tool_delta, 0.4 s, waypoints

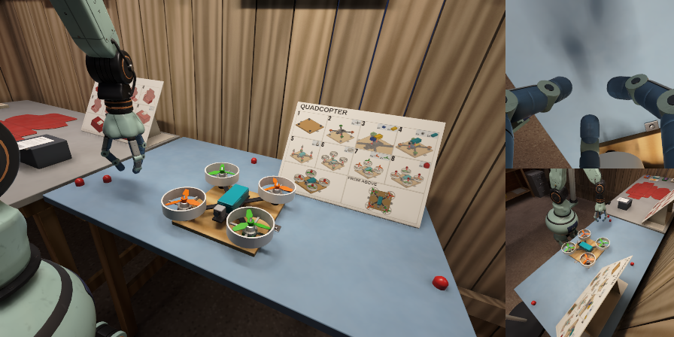R -316 303 584, 2 100 1, 96 -2 28, 35, tips 0 -26 146, 22 13 146, -22 13 146. Base. Camera 406, 3 45 90, 100 -7 0

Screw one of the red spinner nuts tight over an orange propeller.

R599405541502501445501t500500500i500500500m500500500 B500500500
